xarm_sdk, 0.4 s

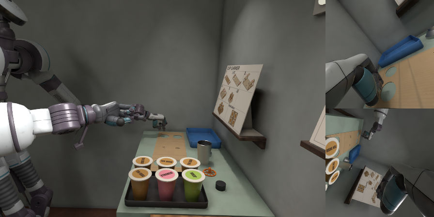R 720 -321 1155, 99 -4 -10, 6 98 19, 0, tips 30 54 100, 26 60 154, 8 54 93. L 856 386 862, 36 19 -91, -88 -24 -40, 0, tips 30 -54 100, 26 -60 154, 8 -55 93. Base. Camera 764 -991 1335, 6 97 -22, 100 -6 2
right.set_servo_cartesian([720.5, -321.2, 1155.2, 117.0, 77.4, 113.9])
right.set_gripper_position(0)
right.move_thumb(30.3, 53.8, 100.1)
right.move_index(25.8, 59.7, 153.6)
right.move_middle(8.2, 54.4, 93.4)
left.set_servo_cartesian([856.3, 386.4, 862.3, -156.4, 4.5, -72.8])
left.set_gripper_position(0)
left.move_thumb(30.1, -54.3, 100.0)
left.move_index(26.0, -60.1, 153.8)
left.move_middle(8.1, -54.7, 93.4)
base.move(0.0, 0.0, 0.0)

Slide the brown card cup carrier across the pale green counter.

right.set_servo_cartesian([772.2, -288.3, 1132.3, 111.4, 52.7, 96.6])
right.move_thumb(30.9, 54.1, 99.6)
right.move_index(25.5, 60.1, 153.7)
right.move_middle(8.1, 54.1, 93.8)
left.set_servo_cartesian([856.3, 386.5, 862.3, -156.4, 4.5, -72.8])
left.move_thumb(30.2, -54.6, 100.1)
left.move_index(26.0, -59.9, 154.1)
left.move_middle(8.2, -54.7, 93.3)
